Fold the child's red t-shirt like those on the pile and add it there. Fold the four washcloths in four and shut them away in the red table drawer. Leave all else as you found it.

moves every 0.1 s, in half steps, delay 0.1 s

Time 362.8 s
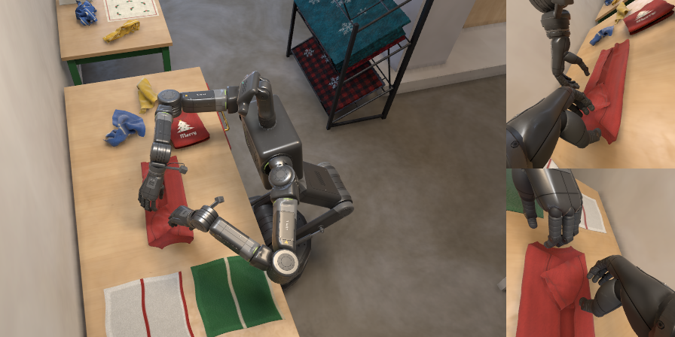C552 R424877496501600509469509405041t515519624i521575625m504575625r487575622l472577609e430836593 L454877476495600509575509434037t515479624i521427625m504427626r487427621l472425609e541845419

R504510435502466499500i500501500m500501500r500501500 L506510494500540504500
R504510435502466499500t500498500i500502500m500501500r500501500l500501500 L506510494500540504500t500501500m500499500r500499500l500499500
R505510437502464499500i500501500r500501500e525500423 L506510494502540503500
R505510437502464499500i500501500m500501500r500502500l500502500e530486420 L506510494502540503500t500502500i500499500m500499500r500499500l500499500
R502510436502464499500t500499500i500501500m500501500e538478415 L506510494502538503500
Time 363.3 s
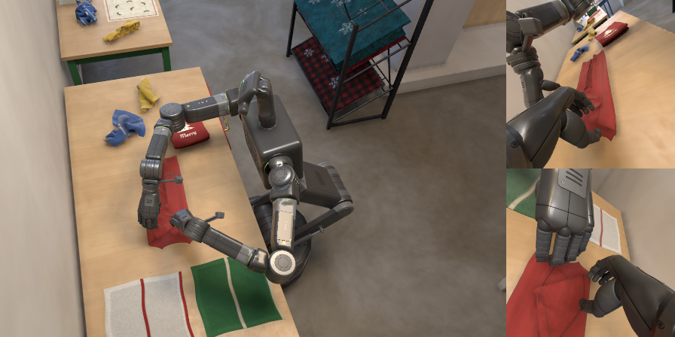C552 R425881479500599512498512401044t515517624i521576625m504576625r487577622l472579609e436837574 L455880474495599512548513413039t514480624i521426625m504426626r487426621l472424609e538847419

R503506438502466499500t500499500m500501500e548486407 L506508494502538503500
R502506448502472499500e552496414 L505506497502532503500
R504504463500478500500 L503504498501524502500
R502500483
R502498496 L501498502498504501500
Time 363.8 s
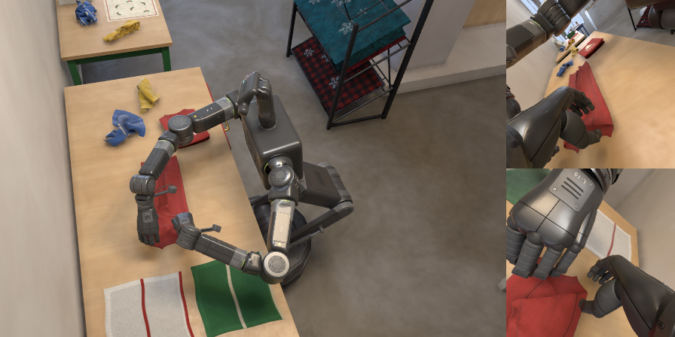C552 R425882468498599513520513403046t515516624i521577625m504577626r487578622l472580609e445835558 L456882472496599515527515405041t514481624i521425625m504425626r487425621l472423609e534849420

hold
L501498502
L501498502500500500500
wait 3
R501498506
hold
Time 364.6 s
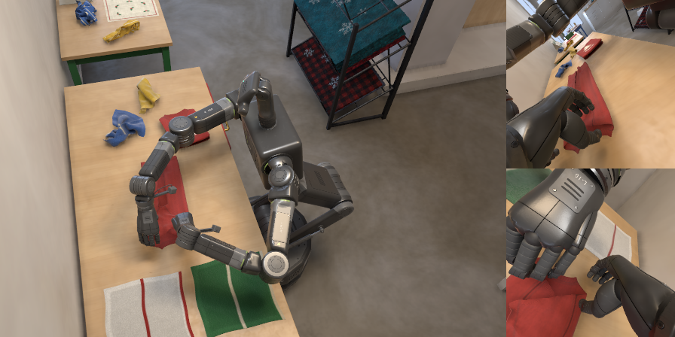C552 R425882467498599513520513403046t515516624i521577625m504577626r487578622l472580609e446835557 L456882472496599514526515405041t514481624i521425625m504425626r487425621l472423609e534849420

hold
hold
R501506502500498500500m500501500 L501506502i500499500m500499500r500499500l500499500
R501514502t500499500i500501500r500501500l501501500 L499516503t501502500i500498500m500498500r500498500l500498500
R499526503 L497528502497500499500
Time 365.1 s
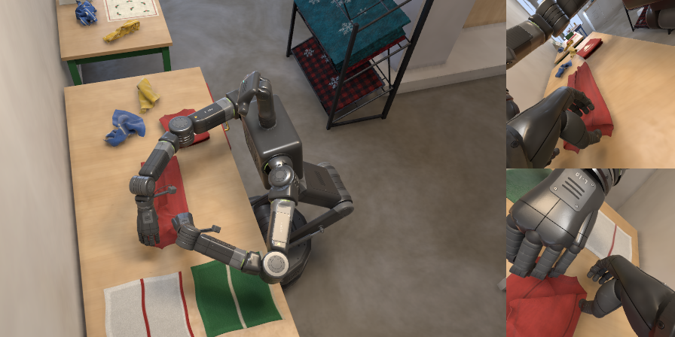C552 R425883468497599513520513403046t515516624i521577625m504578626r487578622l472580609e446835557 L456883472496599514526515405041t514481624i521425625m504425626r487425621l472423609e534849420

R498534504i500501500m500501500r500501500l500501500 L496534500i500498500m500498500r500498500l501498500
R498538504497498499500t500499500i500501500 L496538500497500499500t500501500
R499538503 L497538502t500501500l500498500
R499530503498498501500 L497530502t500501500
R499522503 L498522504497500499500
